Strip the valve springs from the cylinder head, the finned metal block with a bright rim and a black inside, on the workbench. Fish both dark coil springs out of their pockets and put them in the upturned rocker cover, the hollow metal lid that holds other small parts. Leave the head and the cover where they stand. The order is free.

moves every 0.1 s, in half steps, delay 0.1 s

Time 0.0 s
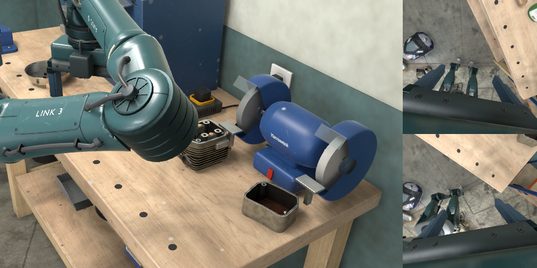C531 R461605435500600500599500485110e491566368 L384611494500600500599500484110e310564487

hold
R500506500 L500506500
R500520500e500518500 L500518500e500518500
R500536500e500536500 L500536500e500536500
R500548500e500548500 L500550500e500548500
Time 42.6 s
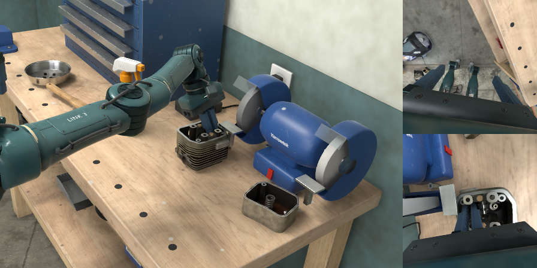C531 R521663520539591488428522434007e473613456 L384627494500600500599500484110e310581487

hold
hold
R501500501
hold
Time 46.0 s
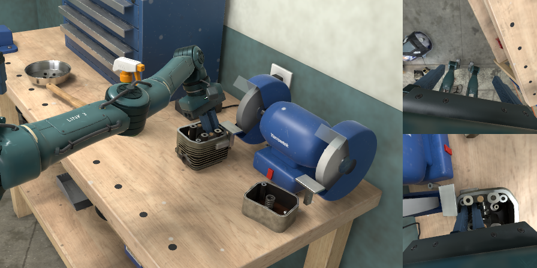C531 R521663520539591488428522434009e473613455 L384627494500600500599500484110e310581487

hold
R497504500500500503500
R497502500500500503497
R497502500
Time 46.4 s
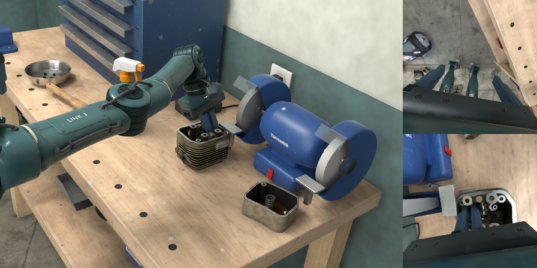C531 R520663520538592488428521434007e473613456 L384627494500600500599500484110e310581487

R496500502499500501500
R496496502499500501500
R496492502
R496490502500500503507
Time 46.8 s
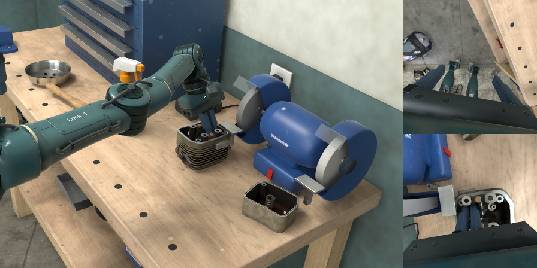C531 R520662519537592487428520434006e473612456 L384627494500600500599500484110e310581487

R497490500
R497490500
hold
hold
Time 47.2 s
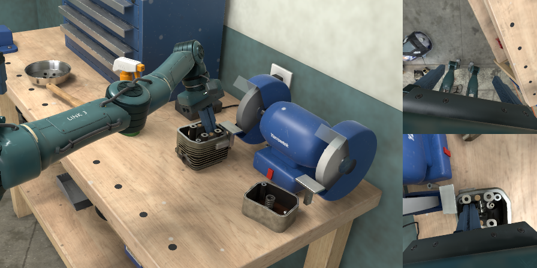C531 R519660519536592487428519434003e473611456 L384627494500600500599500484110e310581487

hold
R501502501501500499508
R503504503
R504508504500500497500
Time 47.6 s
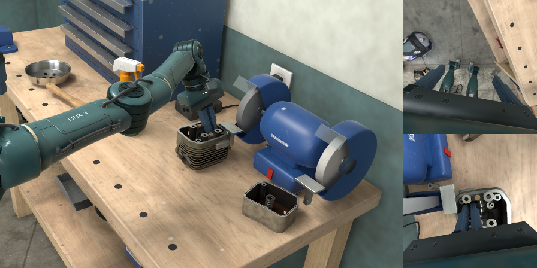C531 R519661519537592487428520434011e473612456 L384627494500600500599500484110e310581487

R503508506501500496500
R504508504
hold
R501502501
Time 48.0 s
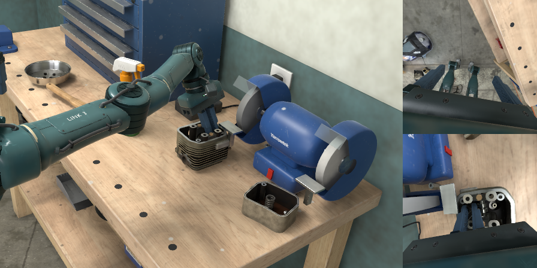C531 R520662520538591488428521434011e472612456 L384627494500600500599500484110e310581487

hold
hold
hold
R501504501
R503506500
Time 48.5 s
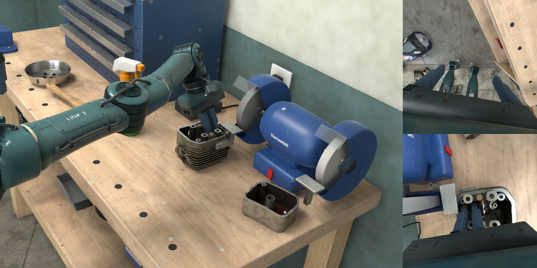C531 R520662520539591488428522434011e472612457 L384627494500600500599500484110e310581487

R503508500
R504508498
R500506500
R500504500
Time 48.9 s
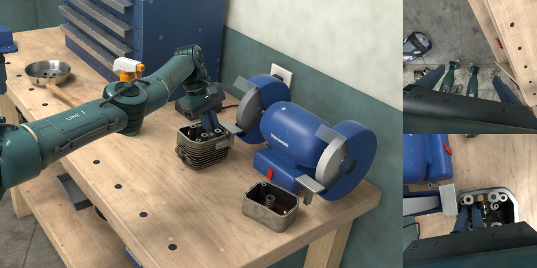C531 R521663520539591488428522434011e471613457 L384627494500600500599500484110e310581487

hold
R499502499
hold
R499502499500500500489
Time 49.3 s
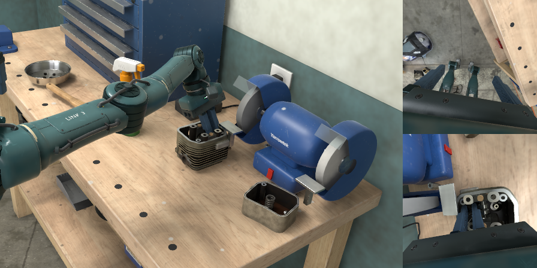C531 R521663520539591488428522434011e471613457 L384627494500600500599500484110e310581487

hold
hold
hold
hold
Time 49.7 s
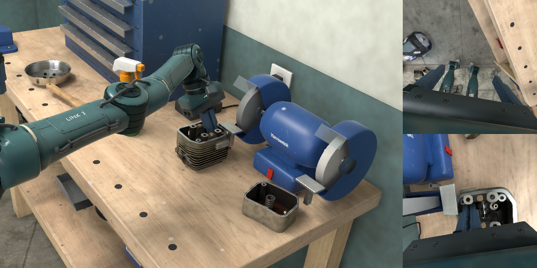C531 R521662520539591488428522434003e472613457 L384627494500600500599500484110e310581487

R499508499499498501500
R497506497496494502500
R497506497494492503500
R497504497492492503500
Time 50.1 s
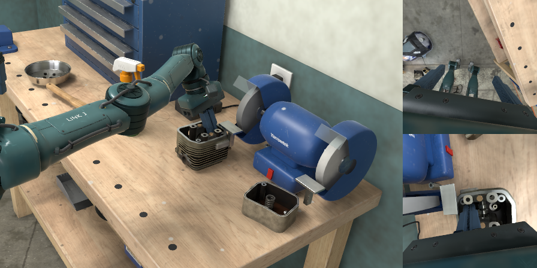C531 R520662520539591488430521432002e473613456 L384627494500600500599500484110e310581487

R497502497492492503500
R497500497493492502500
R499500499496494502500
R497496500
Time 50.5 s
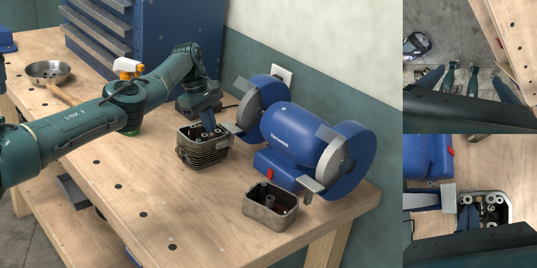C531 R520662519539591485433516427002e471612457 L384627494500600500599500484110e310581487

R499494501
R500492503
R500490503500498500500
R497490503
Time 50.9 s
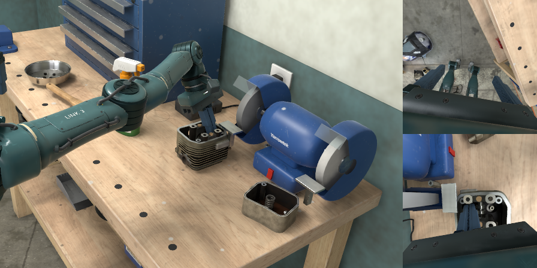C531 R519661519538591485434516427001e471611458 L384627494500600500599500484110e310581487

hold
hold
hold
hold
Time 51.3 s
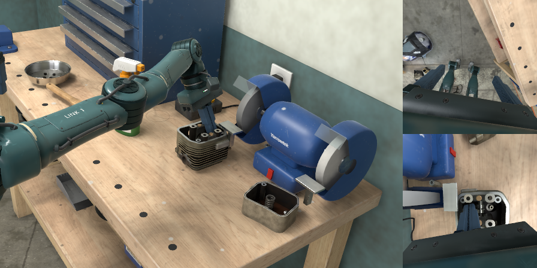C531 R519660519538591484434515426001e471611458 L384627494500600500599500484110e310581487

R501500501
R500494500
R501490499
R500484497
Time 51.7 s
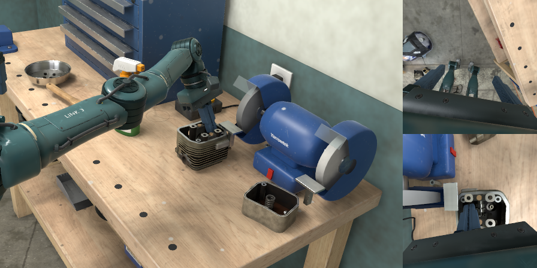C531 R519659520538591485434516426001e471611458 L384627494500600500599500484110e310581487

R500482497
R500480497
R498478496
R498476496
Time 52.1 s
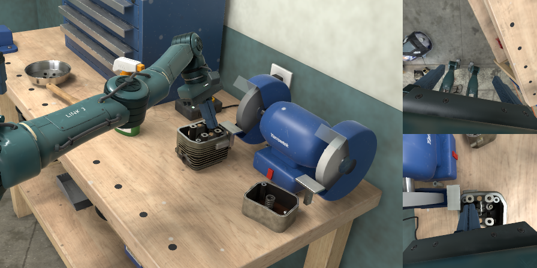C531 R519655519539591485434516426001e472609457 L384627494500600500599500484110e310581487

R498472496
R496470496
R496468496
R496466493
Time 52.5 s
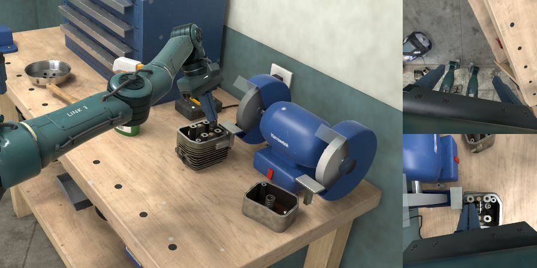C531 R518649518539591485434516427001e474607455 L384627494500600500599500484110e310581487

R495462490
R502466483501496501500
R513474471501492501500
R528486458501486501500
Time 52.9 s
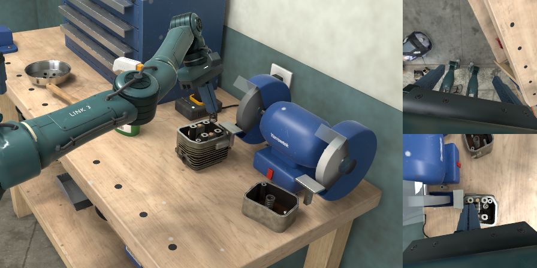C531 R519641514539591486436516425001e480604449 L384627494500600500599500484110e310581487

R538494448503482503500
R544502442502480504500
R545504441502480504500
R548508438503478503500
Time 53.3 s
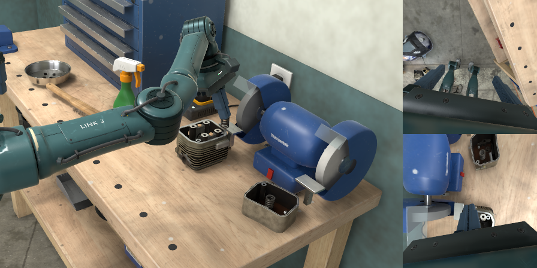C531 R527641505538592492445515418001e489606438 L384627494500600500599500484110e310581487

R552510433506476503500
R553512432504476501500
R553514432504476501500
R552516433504476501500
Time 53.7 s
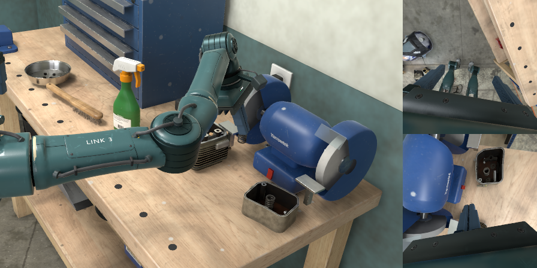C531 R538644491537593501460517410001e497608421 L384627494500600500599500484110e310581487

R550518432504476501500
R549520433503476500500
R548522438503478500500
R544522445503480500500
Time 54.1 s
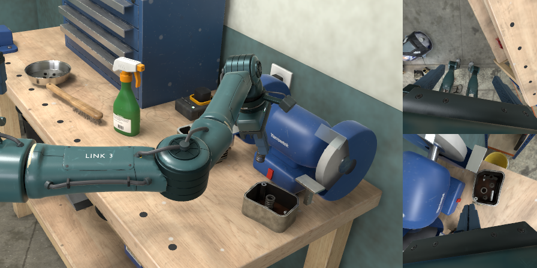C531 R549649476535593510478519404001e501609401 L384627494500600500599500484110e310581487

R541522448504482498500
R537524452503484497500
R534528461501486499500
R528532477501490499500
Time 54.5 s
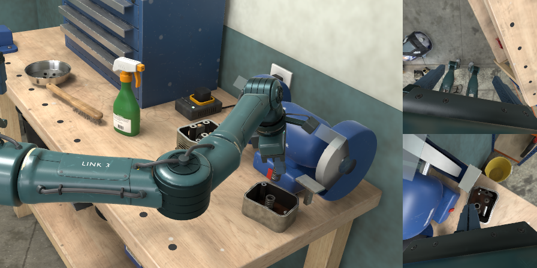C531 R557653467534593516489520403001e501608393 L384627494500600500599500484110e310581487

R521534487
R513528495
R508520500
R503512503
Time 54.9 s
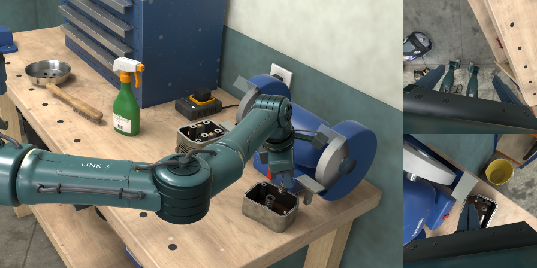C531 R561660465534593517492521403001e501609391 L384627494500600500599500484110e310581487

hold
hold
R500500500
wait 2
R500504500496504502500
R499510501492510500500
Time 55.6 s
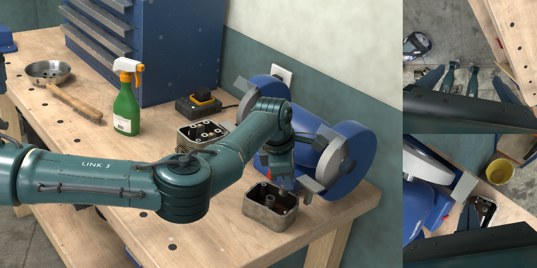C531 R561661465534593517492521403001e501609392 L384627494500600500599500484110e310581487

R497520503486516500500
R497526503483518500500
R499528504483518500500
R499530504483518500500
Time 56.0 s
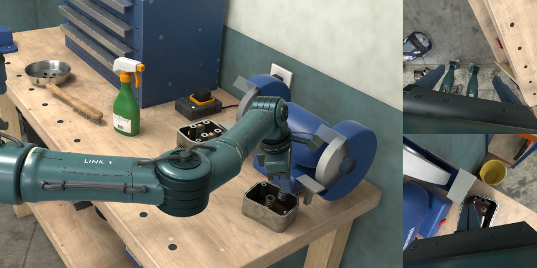C531 R560664465535594506482512402001e501610397 L384627494500600500599500484110e310581487

R497528503486514500500
R499524501492510500500
R500518500
R501514501
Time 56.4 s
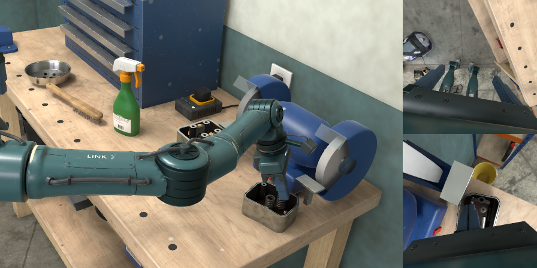C531 R560670466535594493472503404001e501613406 L384627494500600500599500484110e310581487

R501508501
R500506500
hold
R499502499500500500510
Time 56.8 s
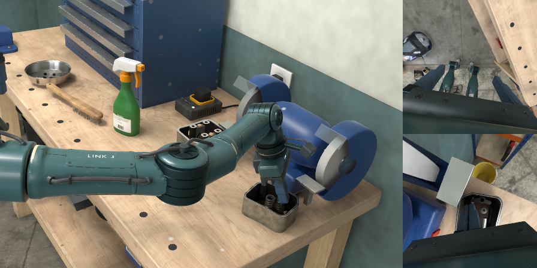C531 R560672466535594493472503404001e501613406 L384627494500600500599500484110e310581487

R500502500500500500508
hold
hold
hold
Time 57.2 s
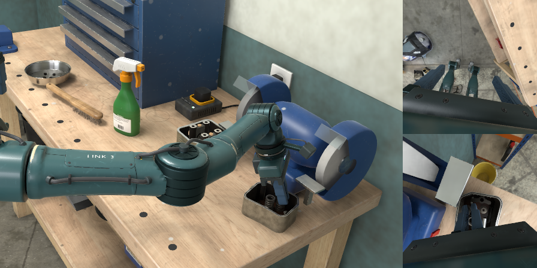C531 R560672466535593493472503404008e501613406 L384627494500600500599500484110e310581487

hold
R501500501
R501496501
R501490501
R500486500
